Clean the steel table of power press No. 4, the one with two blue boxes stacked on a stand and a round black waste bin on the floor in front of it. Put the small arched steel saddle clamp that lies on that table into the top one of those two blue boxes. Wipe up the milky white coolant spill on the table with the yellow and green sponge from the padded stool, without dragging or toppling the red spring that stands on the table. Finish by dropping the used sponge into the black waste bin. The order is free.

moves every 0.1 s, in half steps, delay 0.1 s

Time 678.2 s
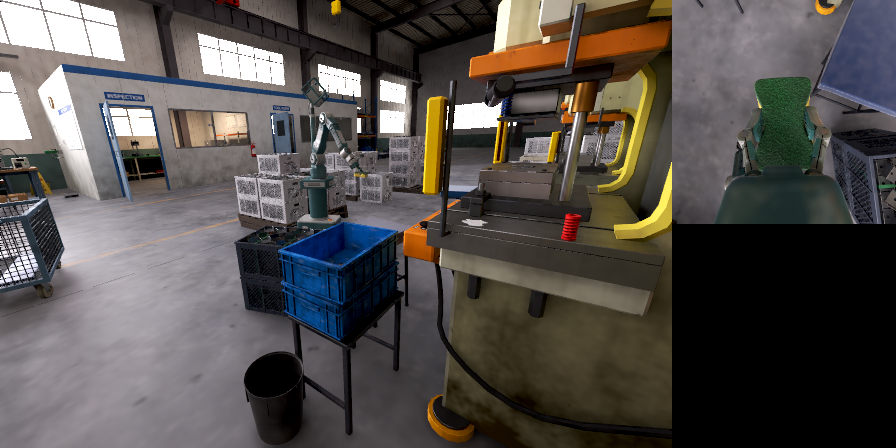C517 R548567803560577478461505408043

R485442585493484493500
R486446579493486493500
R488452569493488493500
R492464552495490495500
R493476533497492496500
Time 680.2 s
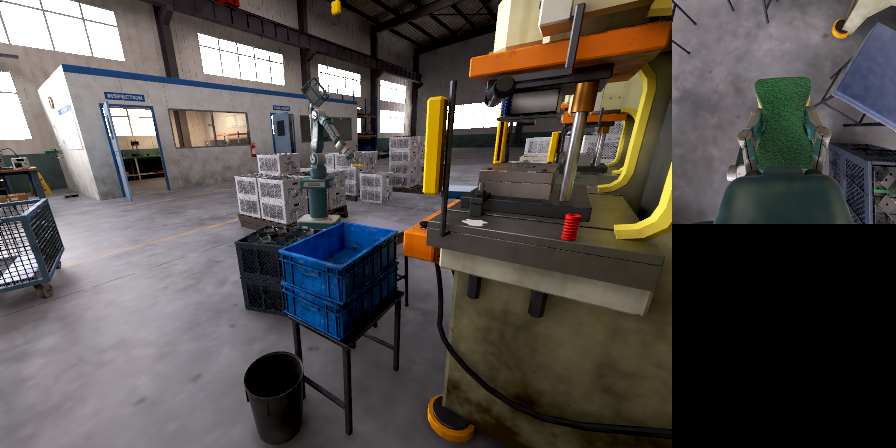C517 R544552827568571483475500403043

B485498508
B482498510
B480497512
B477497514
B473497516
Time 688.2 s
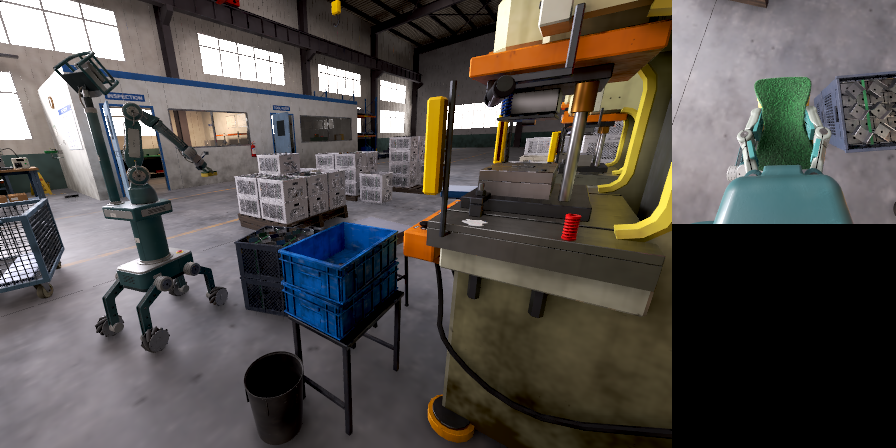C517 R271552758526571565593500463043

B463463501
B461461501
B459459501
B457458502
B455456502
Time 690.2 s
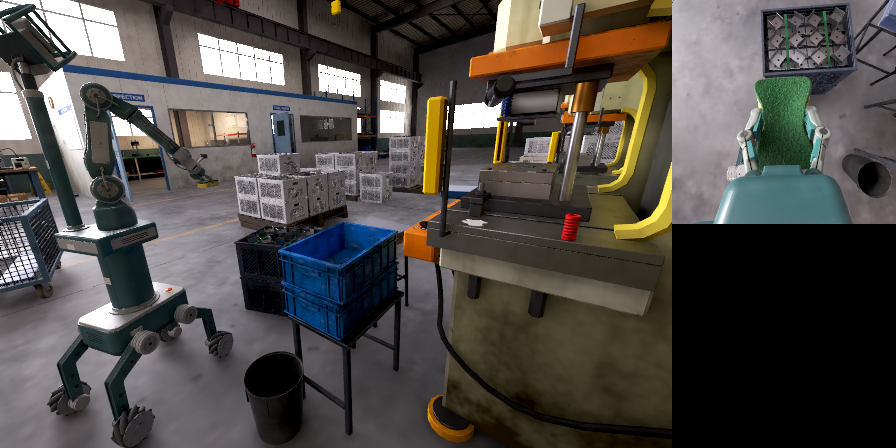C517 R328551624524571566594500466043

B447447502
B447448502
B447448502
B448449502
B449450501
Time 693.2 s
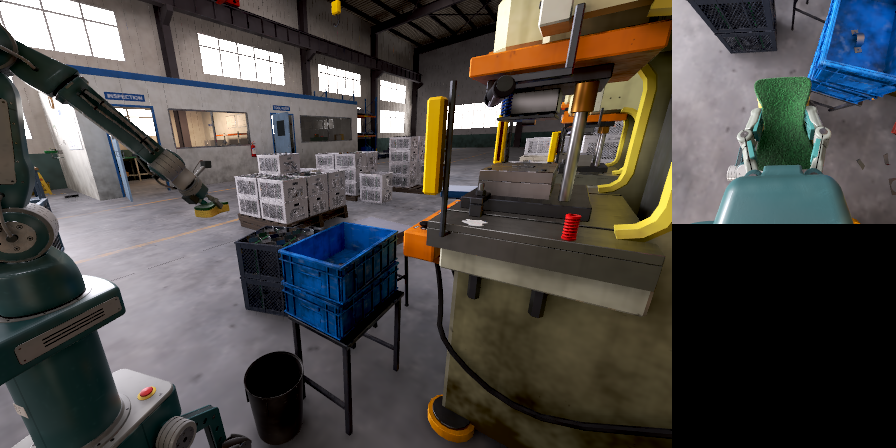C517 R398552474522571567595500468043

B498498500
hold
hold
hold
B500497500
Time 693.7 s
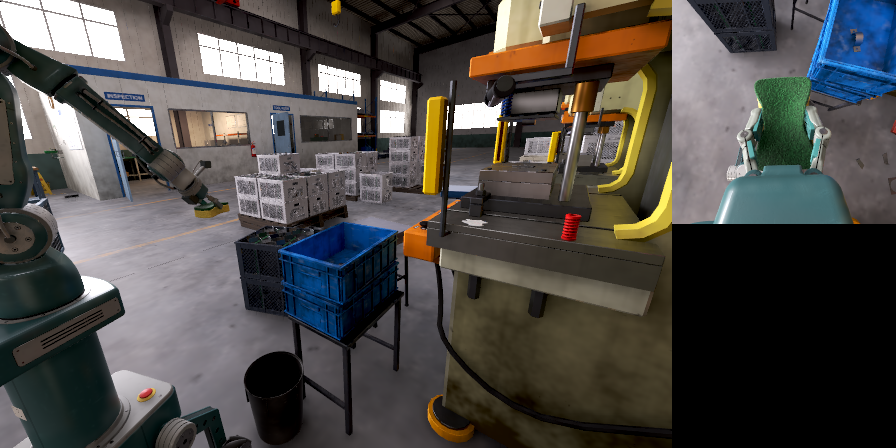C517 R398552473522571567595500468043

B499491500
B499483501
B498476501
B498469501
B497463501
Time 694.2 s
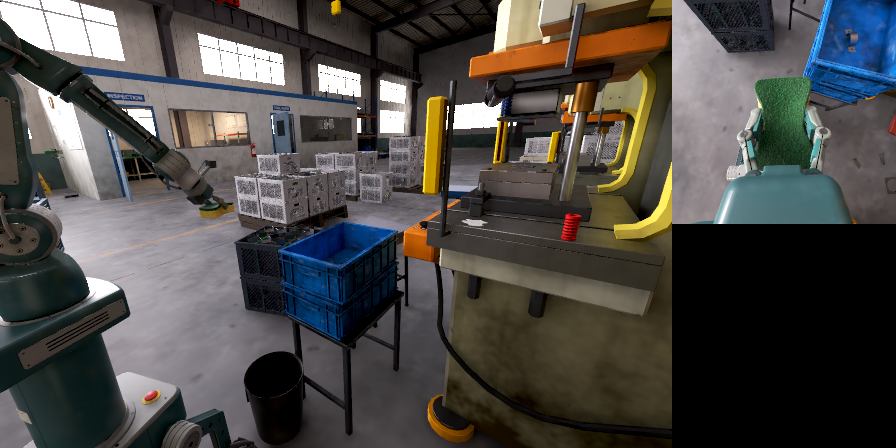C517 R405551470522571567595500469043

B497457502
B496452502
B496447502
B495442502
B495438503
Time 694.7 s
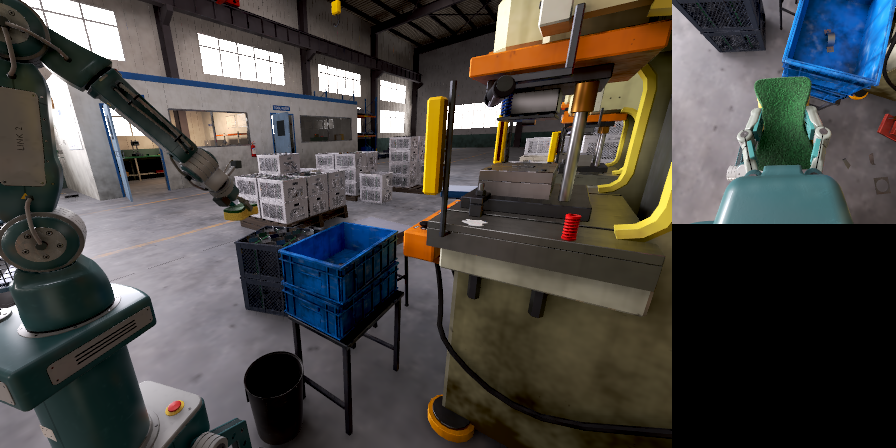C517 R429552461522571567595500469043

B495435503
B495432503
B495431502
B495429503
B495429503
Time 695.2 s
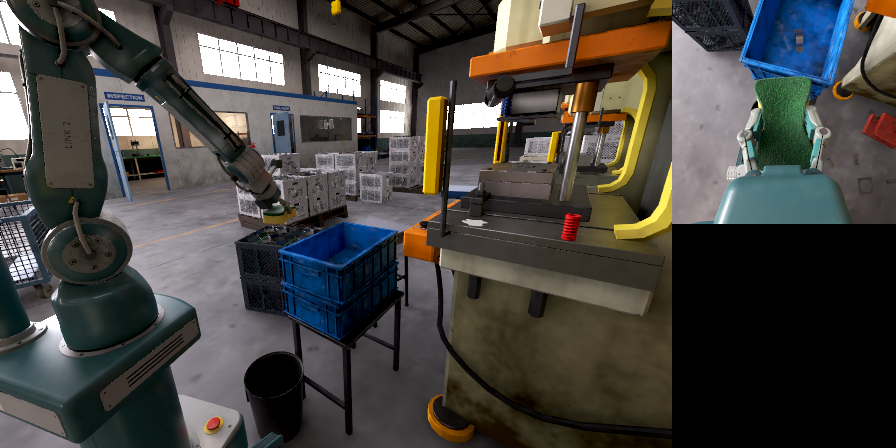C517 R462551448521571567595500470043

B495430503
B495431502
B495433502
B495435503
B495439503
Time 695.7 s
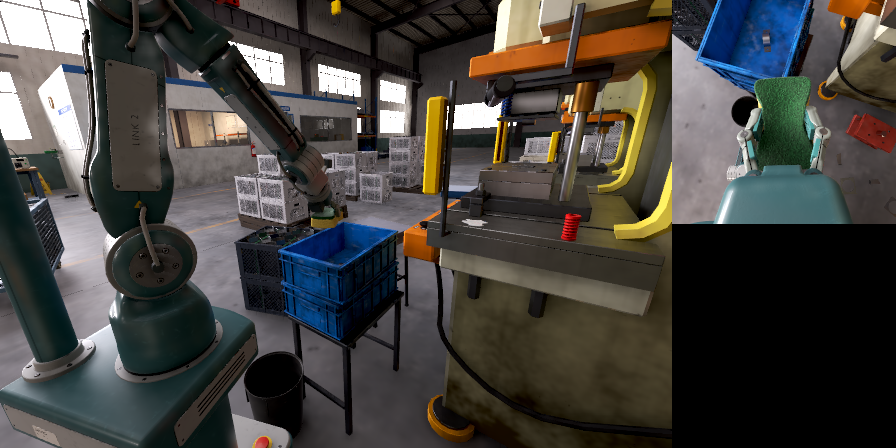C517 R497552434520571567596500471043

B496444502
B496448502
B496453502
B497459502
B498465501
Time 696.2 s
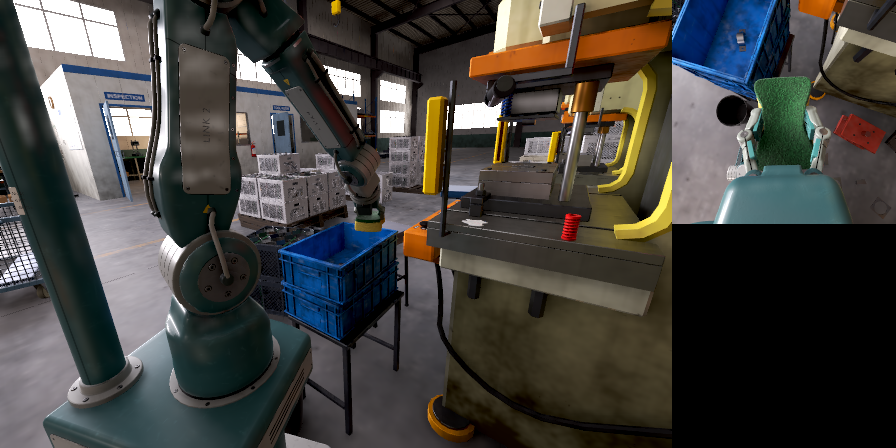C517 R524552424519571568596500472043

B498472501
B498478501
B499485501
B499493500
hold
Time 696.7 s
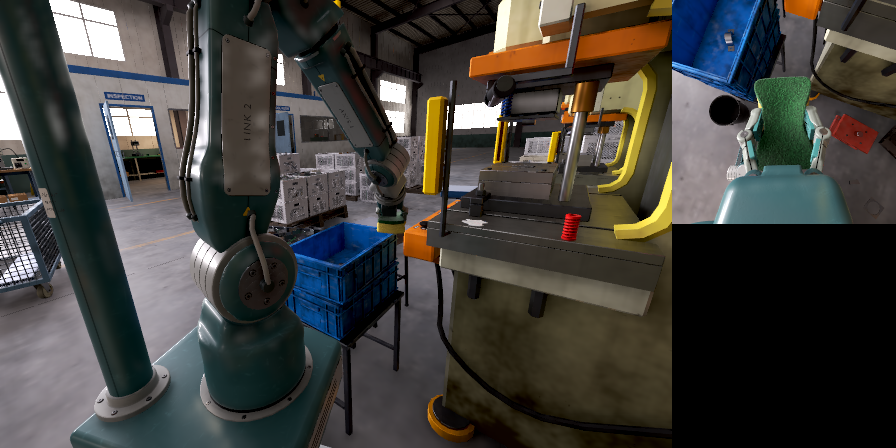C517 R535552420519571568596500473043

hold
hold
hold
hold
hold
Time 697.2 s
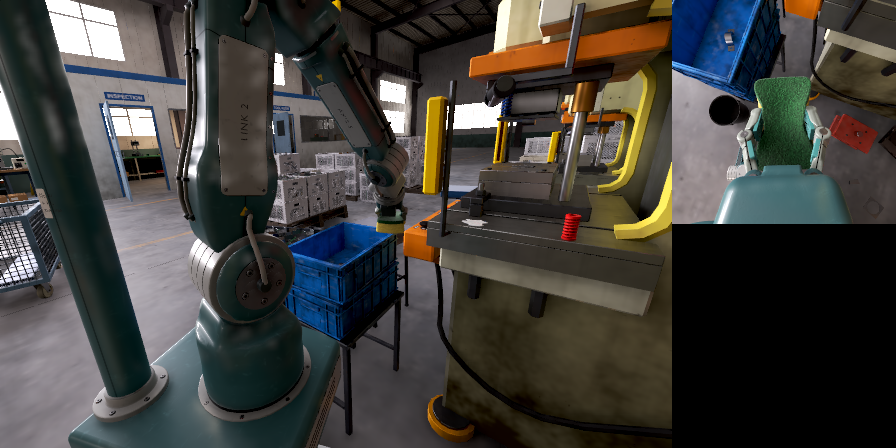C517 R535552420519571568596500472043

hold
hold
R504498499
R519498503500502502500
R538496505500504502500
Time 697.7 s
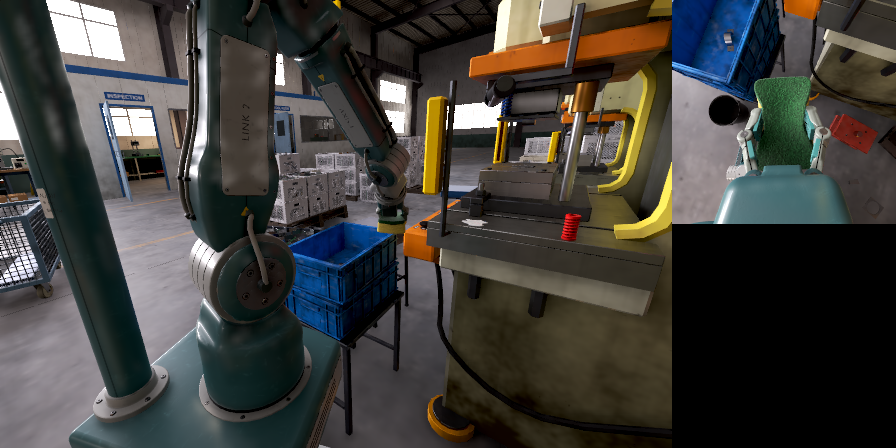C517 R536552420519571568596500472043

R561496511501506504500
R578496516503508504500
R591496518503508504500
R599496518503506504500
R601496520502506502500
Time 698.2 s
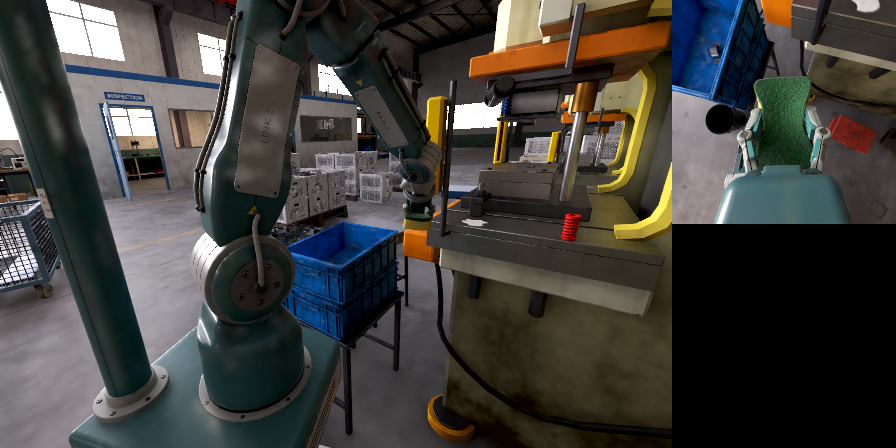C517 R556552424521571567594504467043

R599496520502506502500
R599496518
R601496518502504500500
R599496520502504498500
R596496525502504498500
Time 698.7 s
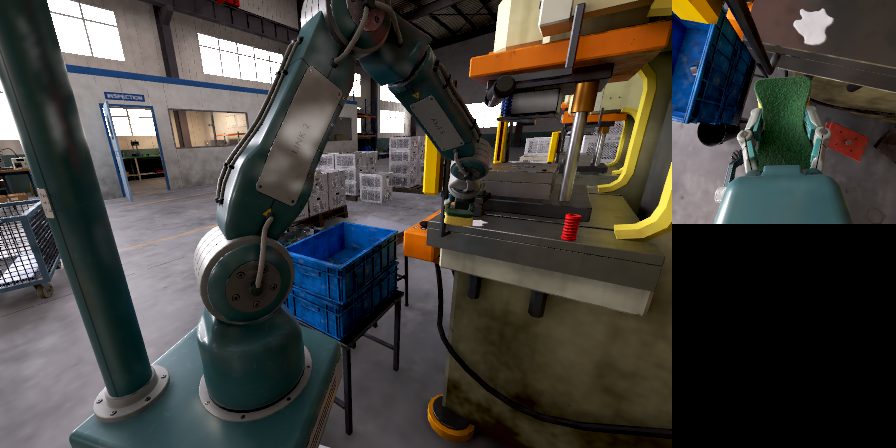C517 R584552430522571567593506463043

R594500534500502498500
R590506545499498496500
R578512557499494496500
R566516569499494496500
R556518573499494496500
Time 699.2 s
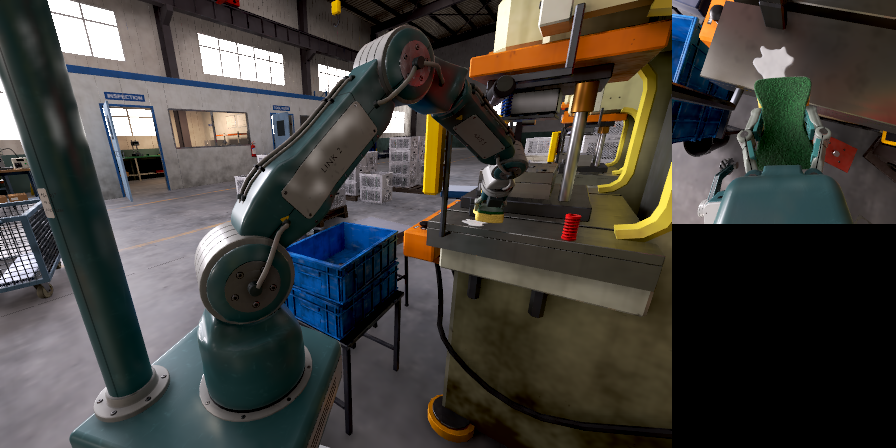C517 R608555442522571567593504465043

R545520569501494496500
R531520557501494494500
R520520543
R511520528
R506522519502498498500
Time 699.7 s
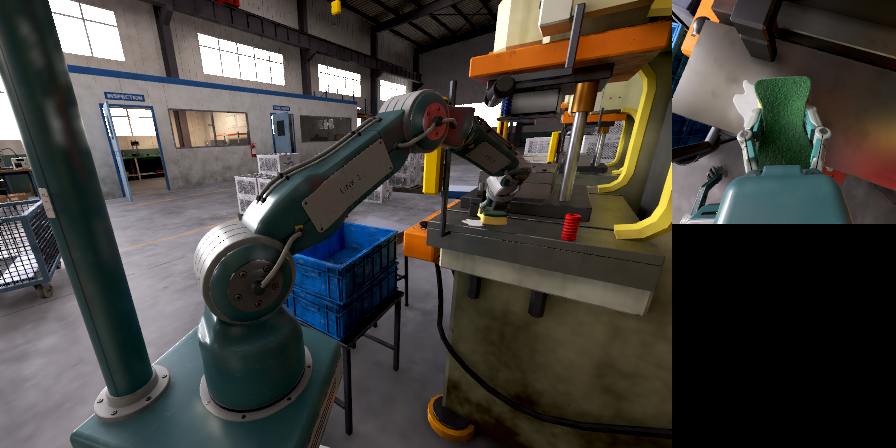C517 R619562457521571567595501469043

R503520516
R500520510
R499510504
R498504500500500500497
R498500500500500500506
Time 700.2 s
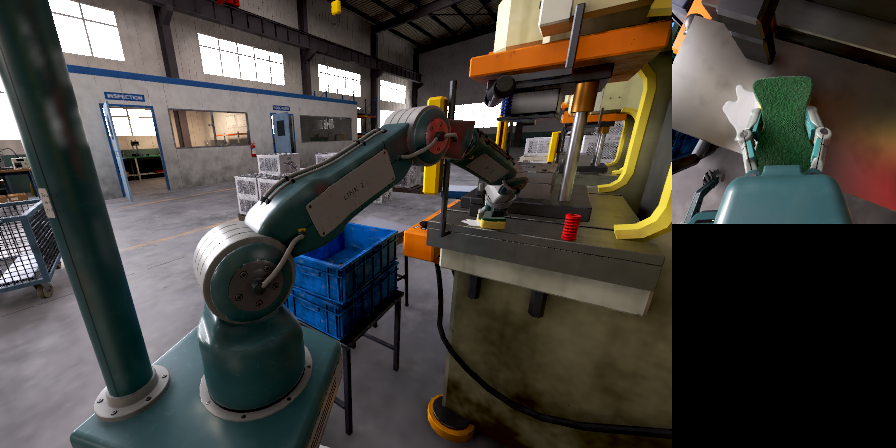C517 R620567460521570568595500470044

hold
hold
hold
R496500499500500500508
hold
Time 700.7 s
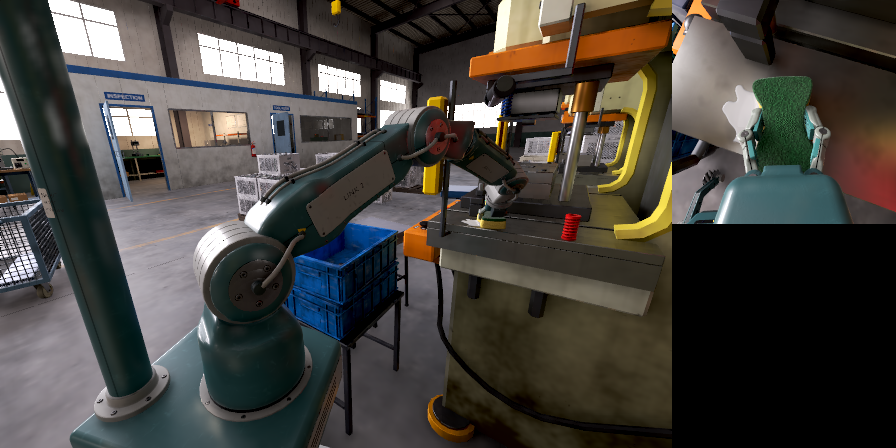C517 R620567460521570568595500470043

hold
R487500506
R476500515
R469500520
R467500520
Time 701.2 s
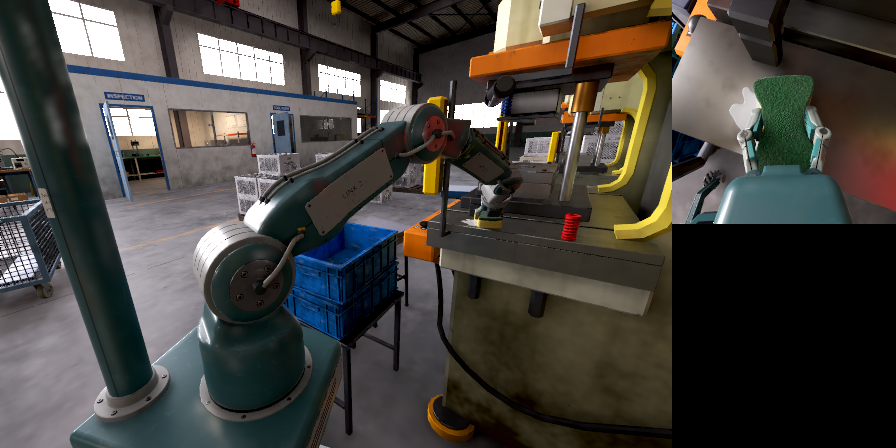C517 R618567462522570568595500469043

R466500523
R466500523
R465500521
R465500521
R469500518
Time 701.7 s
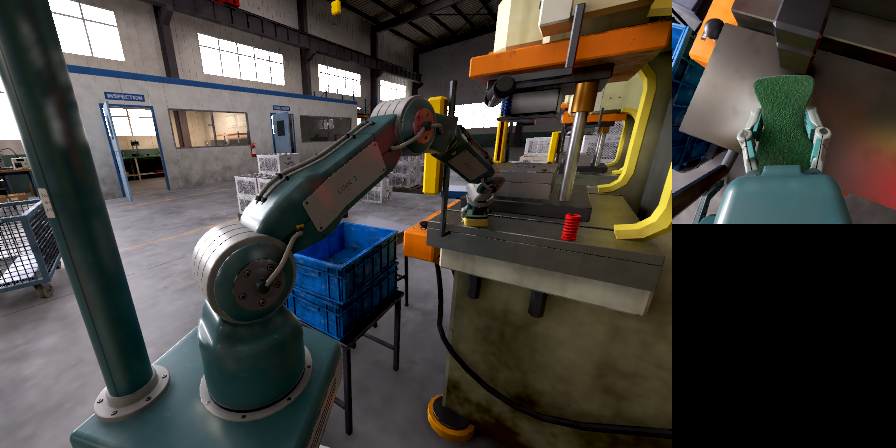C517 R609567468522570568595500469044

R476500513
R494500499
R512500488
R523500480
R526500475
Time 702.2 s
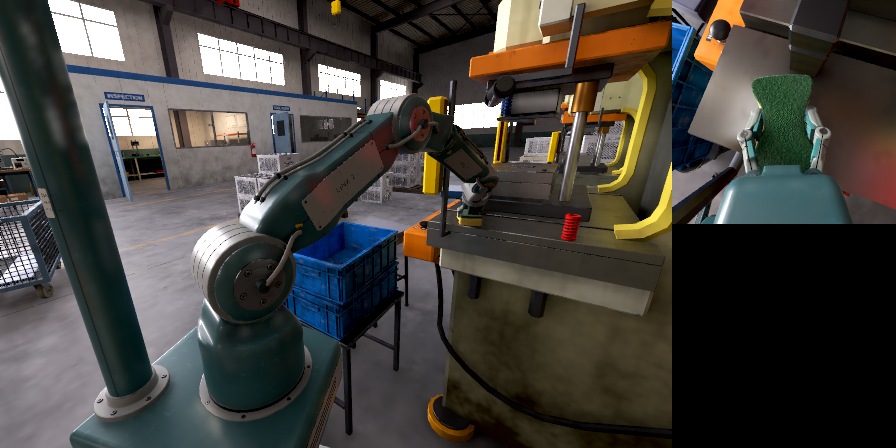C517 R608567469521570568595500470043

R528500475
R528500475
R526500475
R526500475
R524500477
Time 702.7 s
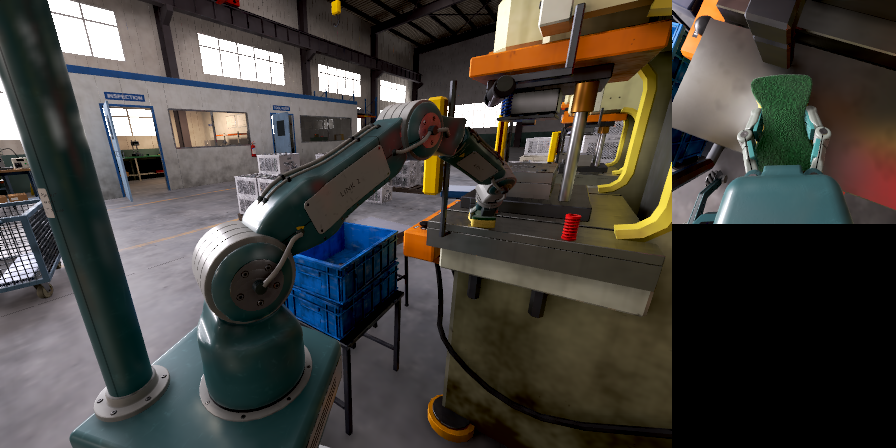C517 R615567463521570568595500470043

R519500482
R512500488
hold
R499500496
hold
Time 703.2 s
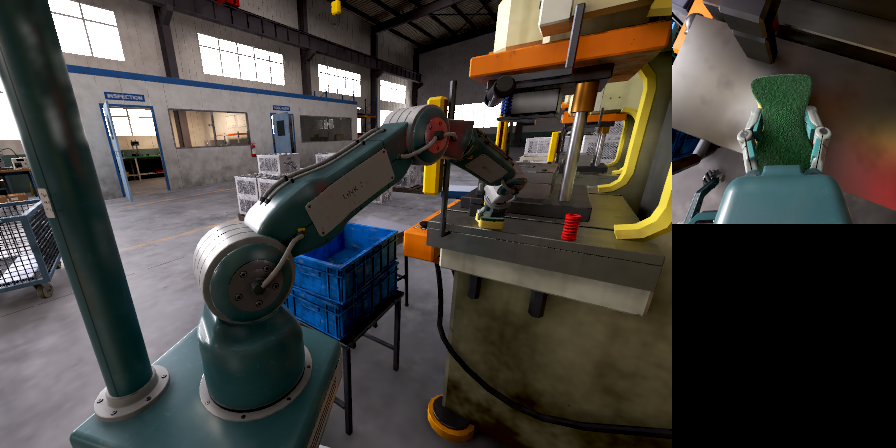C517 R619567460521570568595500470043

R497498496
R496484489
R492466477
R476452460500504502500
R462450448500506502500
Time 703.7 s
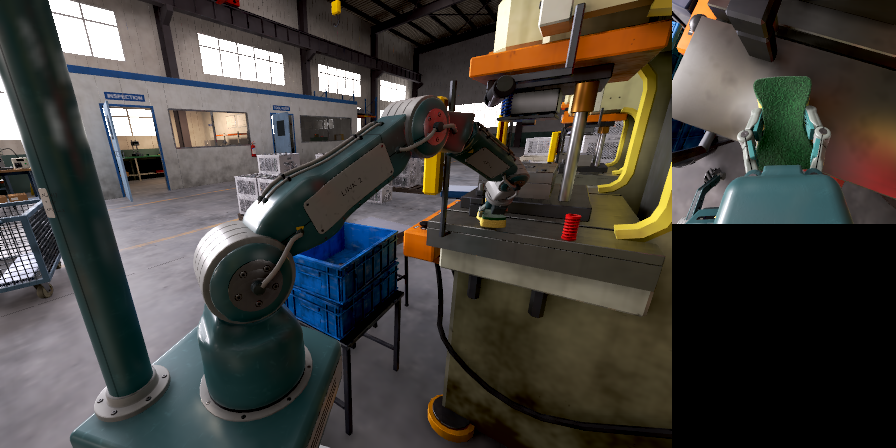C517 R618563457522570568595500469043

R450468438500508502500
R441488434498510502500
R432498431498512500500
R428502430498514498500
R424506429496516499500
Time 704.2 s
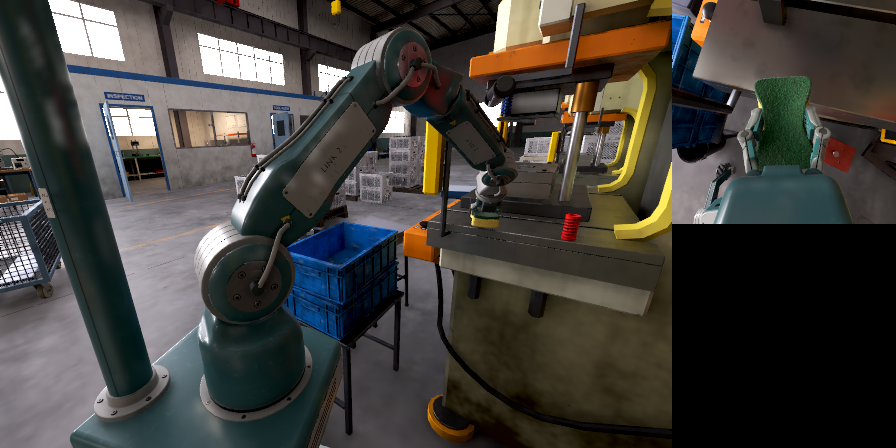C517 R603558440528570565592501460043

R420510429492514499500
R413516439492510499500
R409522448492506501500
R404530463493502505500
R402538475494498509500
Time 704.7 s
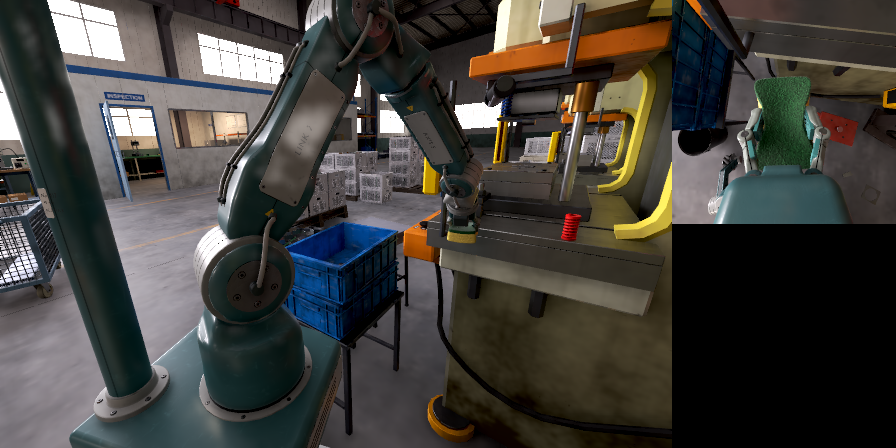C517 R580563424534574558587499451043

R402544489496492511500
R405548503498488513500
R407552515501486516500
R408554519503484516500
R410552521505484513500
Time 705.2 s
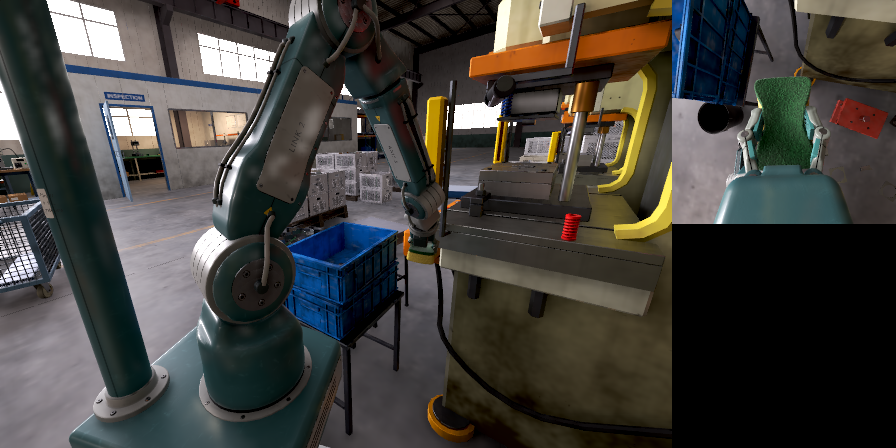C517 R554576424520578559591508459043

R411552523503484514500
R411552523503484514500
R410552521502484512500
R412552520501484508500
R412552520501482508500
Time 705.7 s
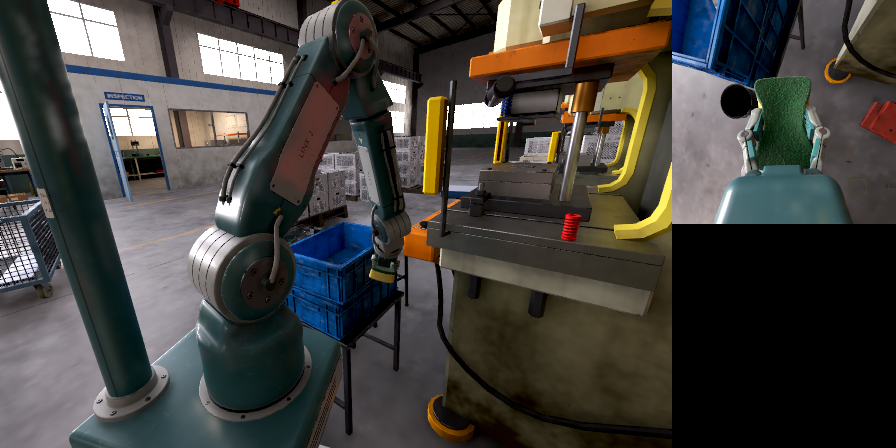C517 R532590430504578562594518471043

R412550520503482506500
R412550520503482504500
R412552520500482502500
R413554522500482500500
R415556522499480496500
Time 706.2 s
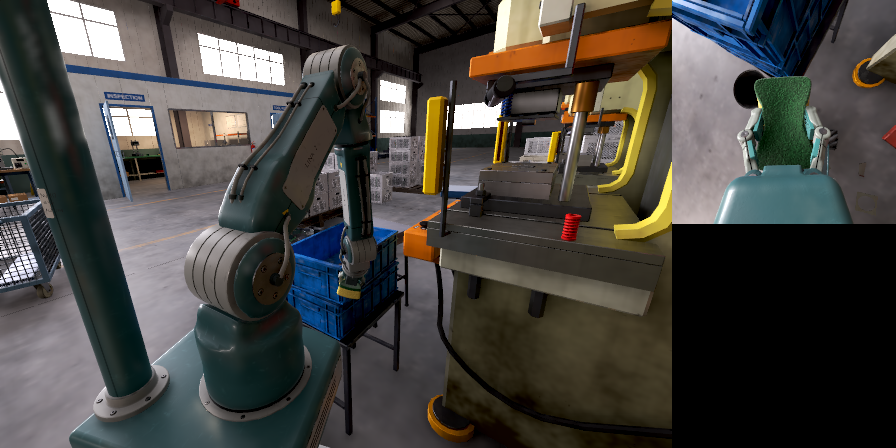C517 R506607437489577562597522489043

R418558521499480496500
R423560522499480496500
R425564522497480494500
R427568524497480494500
R431570525497480494500
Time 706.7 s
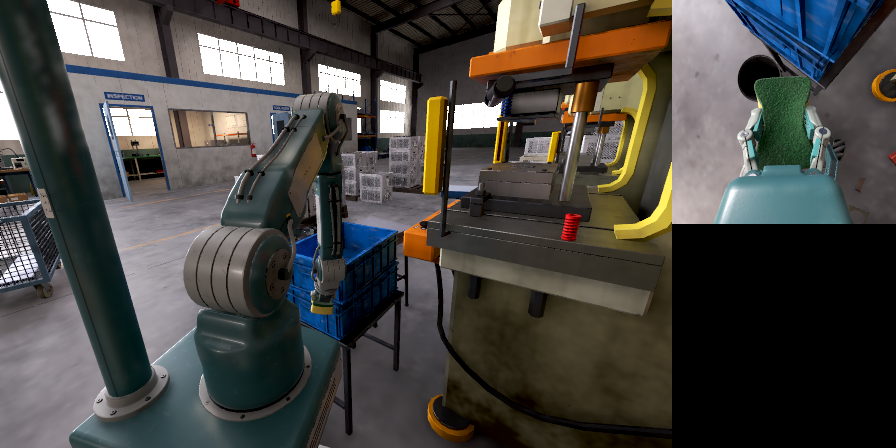C517 R484625444482579558598517507043

R436572526497482494500
R440576525497484494500
R442580525495484497500
R445580524495484497500
R450582526495486497500
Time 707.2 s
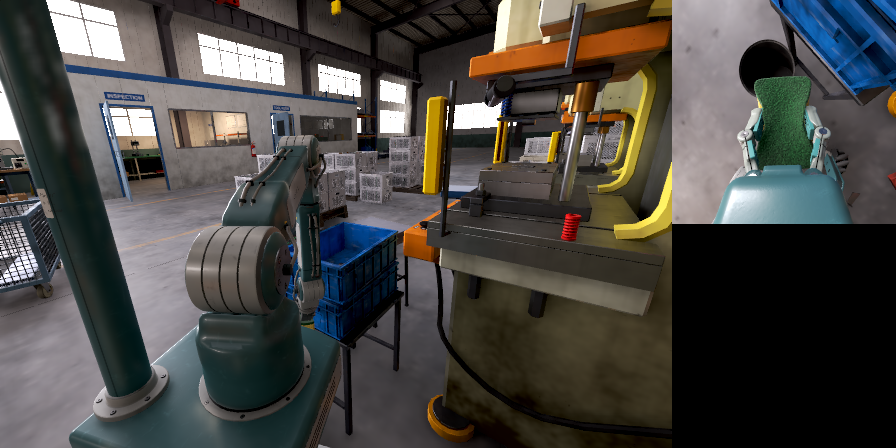C517 R468645451477582552597514521043

R452584527495486497500
R452582527497486496500
R452582525499488496500
R452584527501488496500
R452584527501488496500
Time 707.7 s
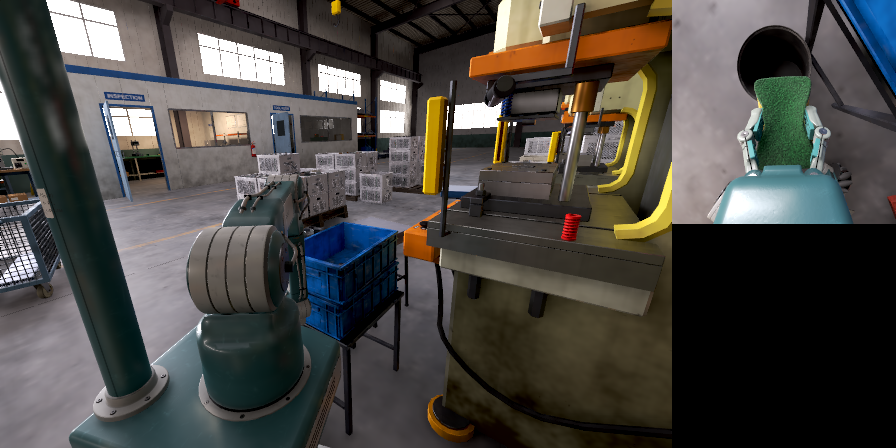C517 R452672459473585545593511535043

R452582527504488497500
R452582527506490497500
R452584529506490497500
R452582529508490497500
R456578526510492498500
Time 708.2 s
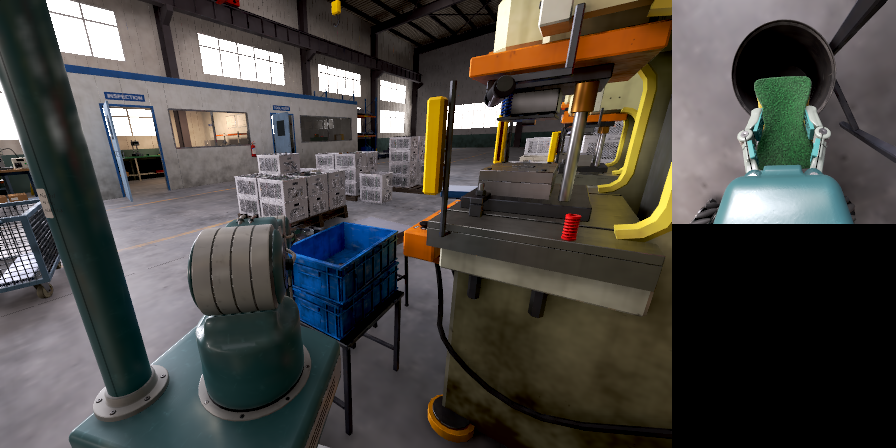C517 R438696467471584545589506545043

R460572526512492500500
R466560523512494500500
R475542517512496500500
R484524511510498500500
R493512507
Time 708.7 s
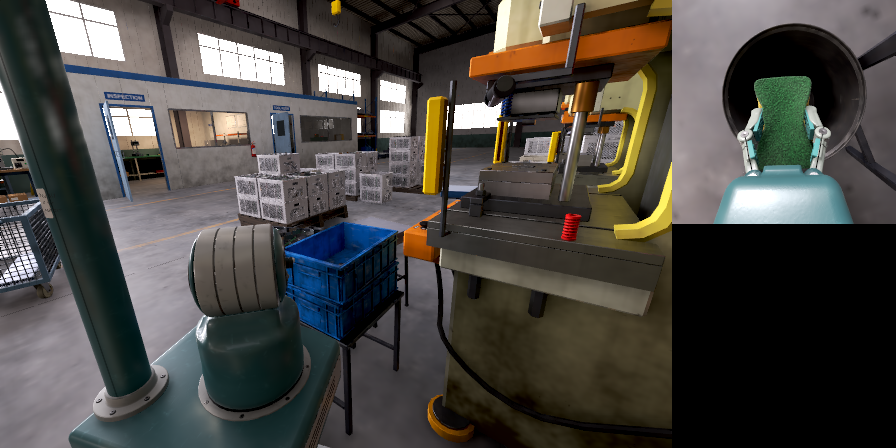C517 R429713473469580551586501551043

R496502503
hold
hold
hold
R502496500
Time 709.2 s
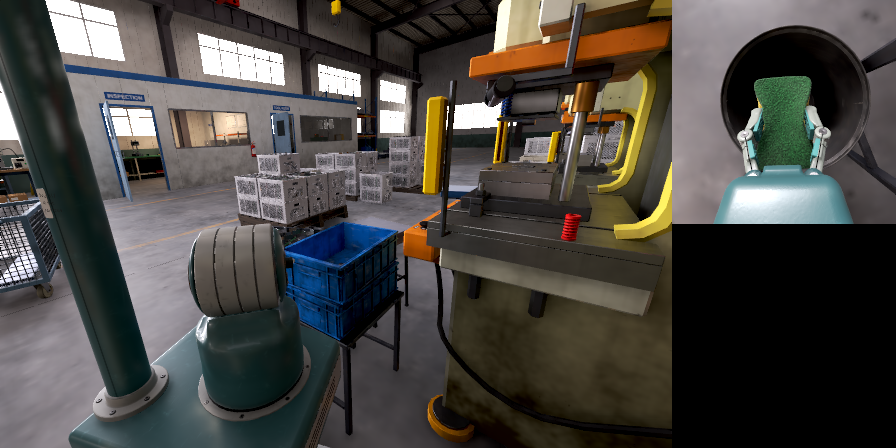C517 R428715473469579552586500551043

hold
R500496500502500500527
hold
hold
hold
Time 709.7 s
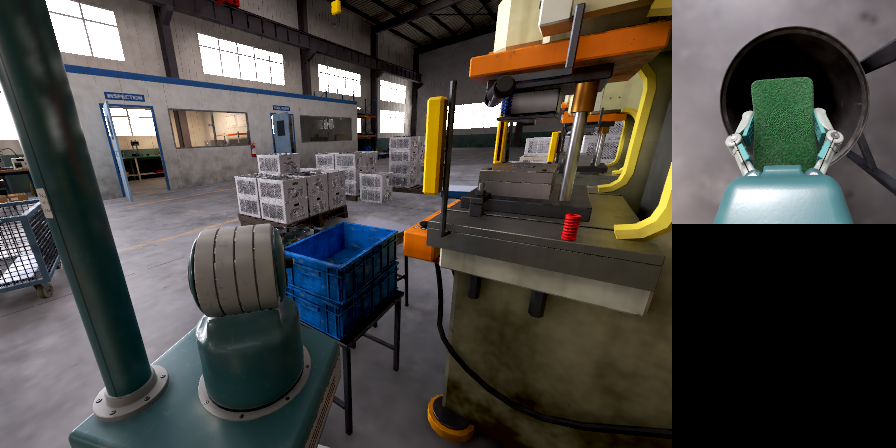C517 R428715473469579553586500551066

hold
hold
R502492498498500500500
R501484496
R503470493498500500500
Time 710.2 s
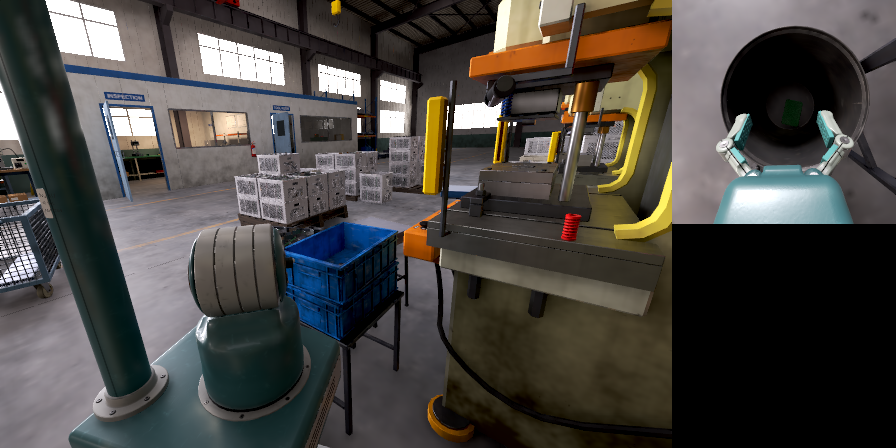C517 R428714473469579552586500551070

R502456489496498501500
R504438487494498501500
R505424485
R505414483498500500500
R507408480
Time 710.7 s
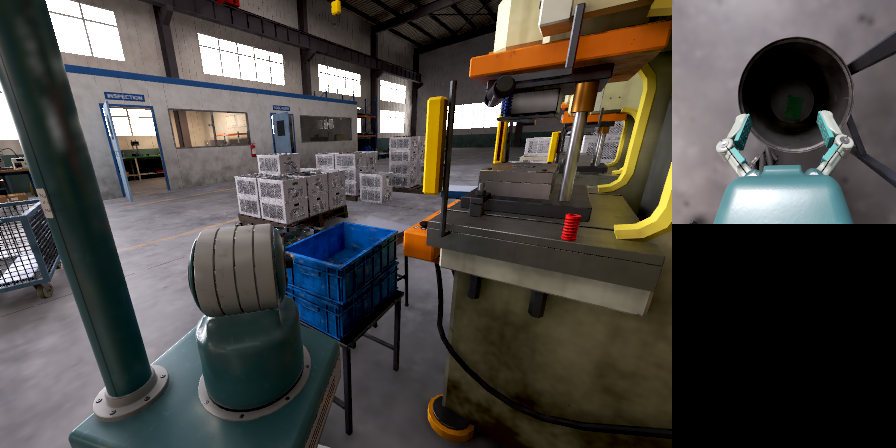C517 R429699470469581550586502551070

R507404480
R507404480502500502500
R505410483504500501500
R505420485506500499500
R504438487
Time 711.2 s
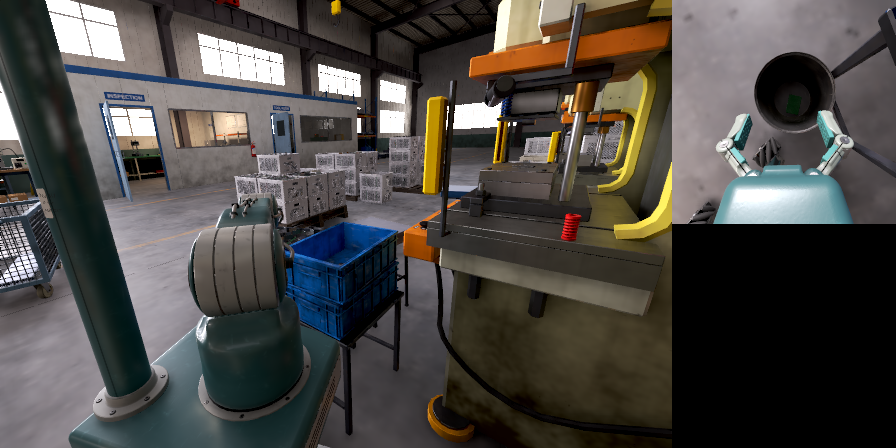C517 R430674466469580552586501551070

R502456491504500499500
R501474496
R502488498
hold
hold
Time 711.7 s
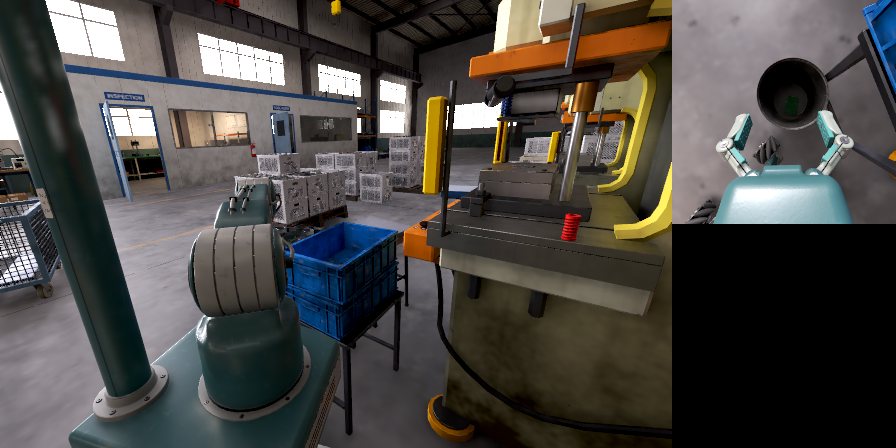C517 R431667464469579553586499551070

hold
hold
hold
hold
hold
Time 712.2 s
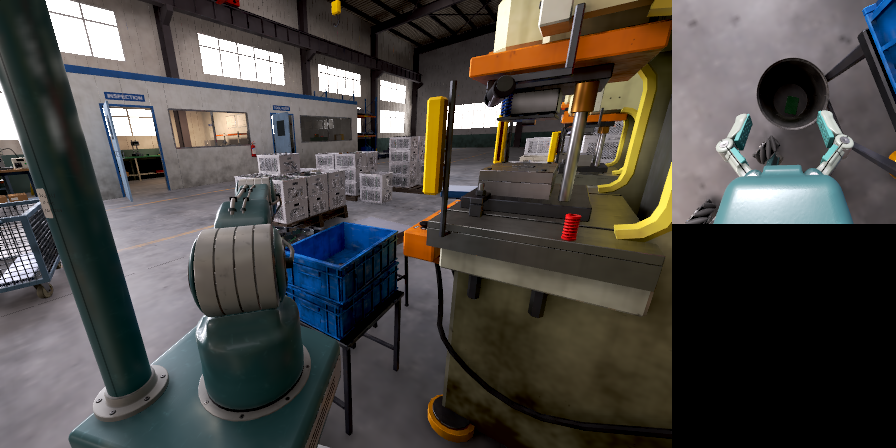C517 R431667464469579553586499551070

hold
hold
hold
hold
hold
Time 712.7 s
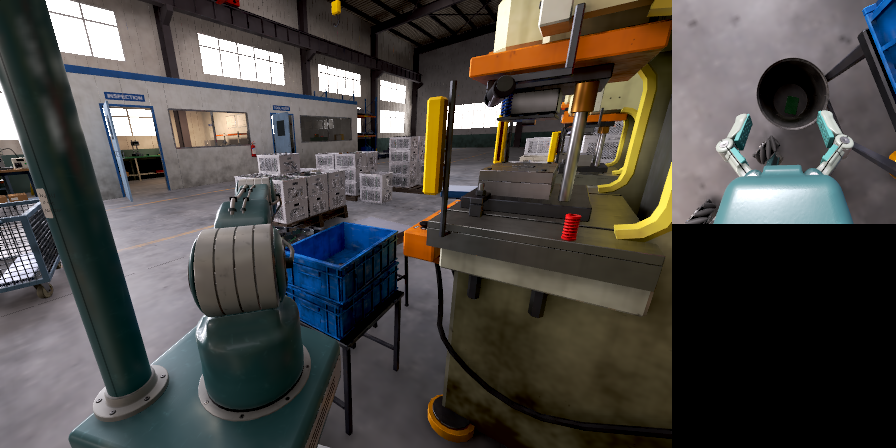C517 R431667464469579553586499551070

hold
hold
hold
hold
hold
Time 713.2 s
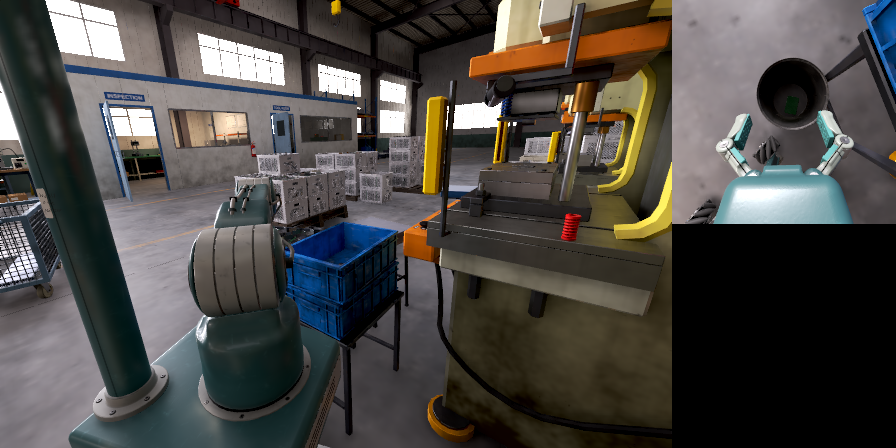C517 R431667464469579553586499551070

done
